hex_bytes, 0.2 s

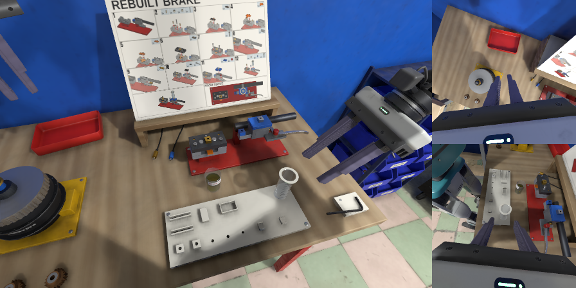R 217 353 258, -56 82 -10, -17 0 98, 56. L -342 194 307, -18 97 19, 71 -1 71, 20. Base. Head 0 48. Camera 480, 0 74 67, 100 0 0

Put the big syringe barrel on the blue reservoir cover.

7F97FF9BC8008008008FC800800800800800800D8A800800800800800
